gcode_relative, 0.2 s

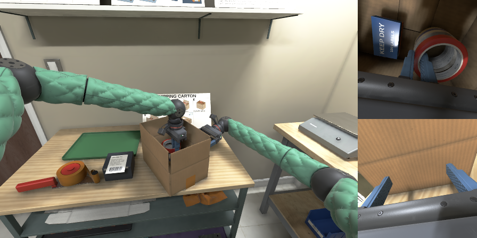R 862 -82 97, -56 80 -20, 82 57 0, 108. L 807 27 92, 0 0 -100, 82 58 0, 13. Base. Camera 159 0 572, 90 2 -44, 2 -100 0

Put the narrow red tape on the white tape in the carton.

T2 G91 G1 X0.3 Y-0.1 Z-9.6 A0.1 B0.2 C0.0 S32.5
